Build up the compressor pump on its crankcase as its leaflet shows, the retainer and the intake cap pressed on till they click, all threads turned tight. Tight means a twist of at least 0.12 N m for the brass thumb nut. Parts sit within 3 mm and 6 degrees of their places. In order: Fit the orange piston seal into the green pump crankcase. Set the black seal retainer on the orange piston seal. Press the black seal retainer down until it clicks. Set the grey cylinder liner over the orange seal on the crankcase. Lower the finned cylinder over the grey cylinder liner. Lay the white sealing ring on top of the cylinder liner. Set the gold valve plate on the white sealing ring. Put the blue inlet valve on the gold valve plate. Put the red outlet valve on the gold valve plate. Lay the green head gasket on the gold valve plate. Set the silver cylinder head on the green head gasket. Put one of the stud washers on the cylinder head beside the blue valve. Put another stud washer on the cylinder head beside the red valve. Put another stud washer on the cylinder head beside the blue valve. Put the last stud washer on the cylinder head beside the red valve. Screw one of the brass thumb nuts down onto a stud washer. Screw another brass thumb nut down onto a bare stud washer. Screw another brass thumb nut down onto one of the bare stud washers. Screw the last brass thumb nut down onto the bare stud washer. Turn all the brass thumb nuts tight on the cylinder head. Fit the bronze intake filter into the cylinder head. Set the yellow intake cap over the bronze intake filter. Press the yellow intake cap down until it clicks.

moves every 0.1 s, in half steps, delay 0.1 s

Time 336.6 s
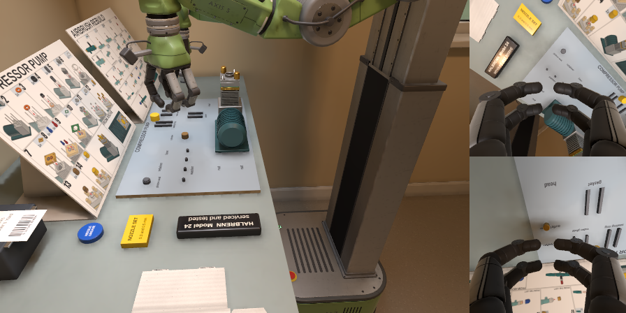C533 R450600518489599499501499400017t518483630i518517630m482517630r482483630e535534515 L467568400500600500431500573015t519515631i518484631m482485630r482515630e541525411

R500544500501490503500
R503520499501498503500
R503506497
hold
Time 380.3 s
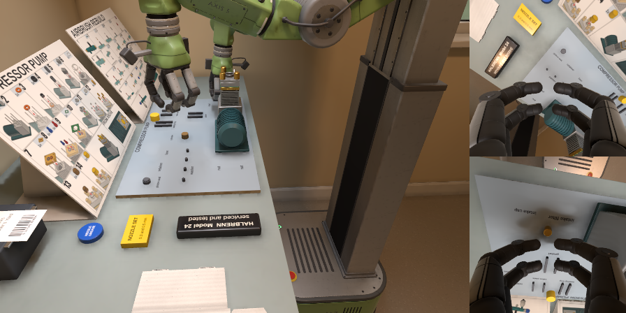C533 R486606498488599497523500403018t518483631i518517631m482517631r482483630e569538515 L467568400500600500431500573015t519515631i518484631m482485630r482515630e541526411

hold
hold
hold
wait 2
R500504500
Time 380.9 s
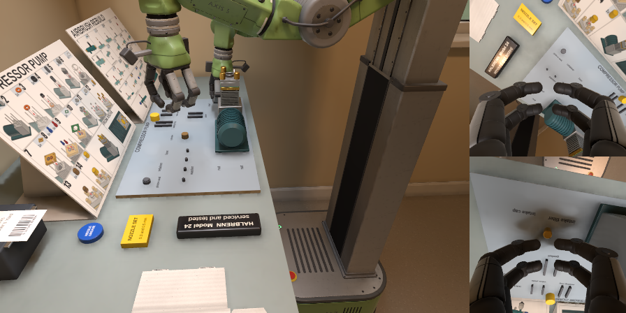C533 R486606498488599497523500403018t518483631i518517631m482517631r482483630e569538515 L467568400500600500431500573015t519515631i518484631m482485630r482515630e541526411

R500510500
R503518499
R503522499
R502524501
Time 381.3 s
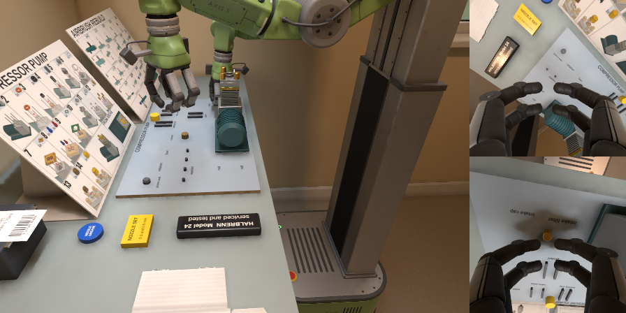C533 R486610497488599497523500403018t518483631i518517631m482517631r482483630e568539515 L467568400500600500431500573015t519515631i518484631m482485630r482515630e541526411

R500520500
R502516501
R502510501
hold
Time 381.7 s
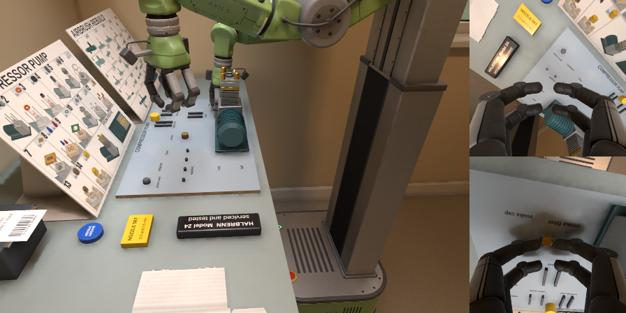C533 R486614497488599497523500403018t518483631i518517631m482517631r482483630e568539515 L467568400500600500431500573015t519515631i518484631m482485630r482515630e541526411

hold
hold
Rt500506500i500495500m500495500r500505500
hold
Ri500495500m500495500
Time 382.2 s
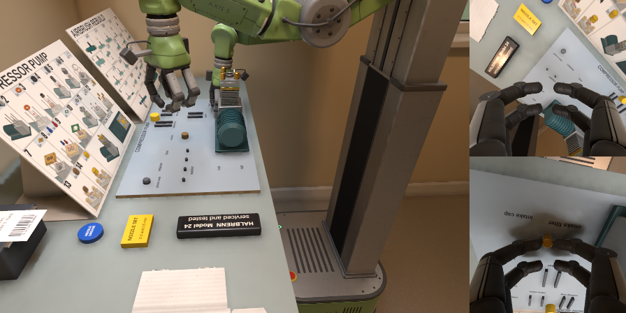C533 R486614497488599497523500403011t518487631i518514631m482514631r482486630e568539515 L467568400500600500431500573015t519515631i518484631m482485630r482515630e541526411

Rt500499500i500499500m500495500r500505500
Ri500500499m500495500r500505500
Rm500495500r500505500
Rm500495500r500505500
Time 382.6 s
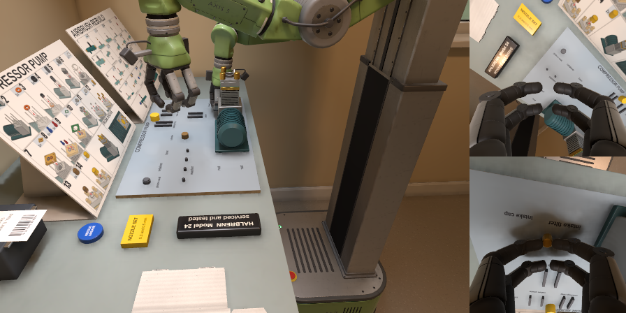C533 R486614497488599497523500403012t518486631i518514631m482509631r482492630e568539515 L467568400500600500431500573015t519515631i518484631m482485630r482515630e541526411

Rt500501499i500498499m500499499r500501499
Rt500504498i500495498m500496497r500503498
Rt500503500i500498501m500497500r500503500
Rt500501500i500499500m500498500r500501500
Rt500503499i500496498m500496498r500504498
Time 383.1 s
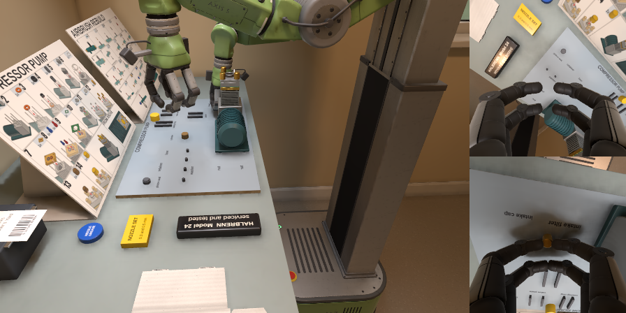C533 R486613497488599497523500403010t518487631i518513631m482507631r482493631e568539515 L467568400500600500431500573015t519515631i518484631m482485630r482515630e541526411

Rt500504497i500493496m500494495r500506496
hold
Rt500506497i500492496m500492496r500508496
Rr500507496
hold
Rm500493496
hold
R502492501
R502478501500498500500
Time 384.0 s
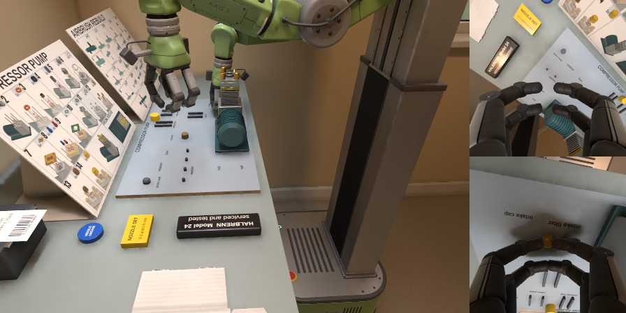C533 R486613497488599497523500403010t518487631i518513631m482506630r482494630e568539515 L467568400500600500431500573015t519515631i518484631m482485630r482515630e541526411

R500456500504480500500
R500432500507450499500
R501422498510424498500
R502424501512408496500
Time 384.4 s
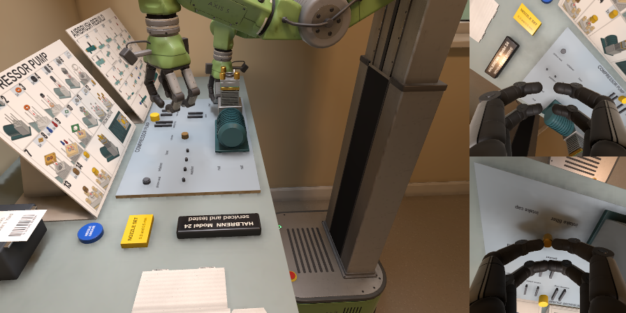C533 R486603497489599498545503411010t518488631i518513631m482506630r482494630e568536515 L467568400500600500431500573015t519515631i518484631m482485630r482515630e541526411

R500430500513400495500
R500432500511398494500
R500432500511398494500
R502432501509398493500
